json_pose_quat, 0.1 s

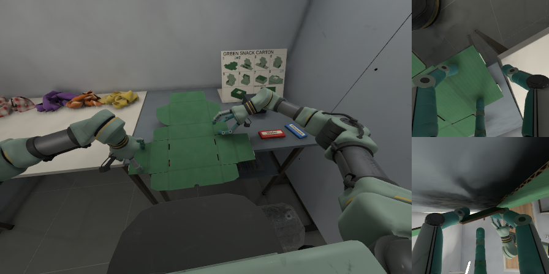R 593 -141 856, 3 82 -57, -85 32 41, 44, tips 0 -31 147, 24 17 146, -26 15 146. L 479 240 823, 25 8 -96, -2 100 8, 90, tips 0 53 147, 46 -26 146, -46 -27 147. Base. Head -8 46. Camera 105 -12 1302, 68 -10 -72, -14 -99 0
{"right": {"position": [0.593, -0.141, 0.856], "rotation": [0.238, -0.429, 0.776, 0.397], "gripper": 0.044, "thumb": [0.000, -0.031, 0.147], "index": [0.024, 0.017, 0.146], "middle": [-0.026, 0.015, 0.146]}, "left": {"position": [0.479, 0.240, 0.823], "rotation": [0.128, -0.005, 0.991, 0.042], "gripper": 0.090, "thumb": [0.000, 0.053, 0.147], "index": [0.046, -0.026, 0.146], "middle": [-0.046, -0.027, 0.147]}, "base": [0.000, 0.000, 0.000], "head": [-0.138, 0.804]}

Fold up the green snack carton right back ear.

{"right": {"position": [0.576, -0.147, 0.865], "rotation": [0.394, -0.588, 0.645, 0.289], "index": [0.027, 0.015, 0.147]}, "left": {"position": [0.480, 0.240, 0.820], "rotation": [0.117, -0.004, 0.992, 0.043], "gripper": 0.088, "index": [0.044, -0.027, 0.147], "middle": [-0.046, -0.026, 0.147]}}
